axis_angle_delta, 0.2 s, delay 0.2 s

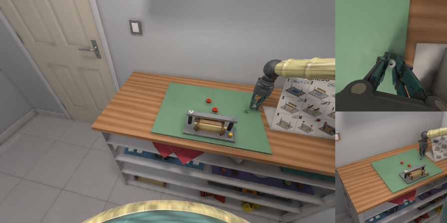R 826 -480 46, 0 0 -100, -43 -90 0, 18. Base. Camera 133 2 640, 71 3 -70, 5 -100 0

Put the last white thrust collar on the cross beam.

position: -4.9 5.1 5.5; rotation: -0.54 0.01 0.84 0.1; gripper: 0.0
base: 0.0 0.0 0.0
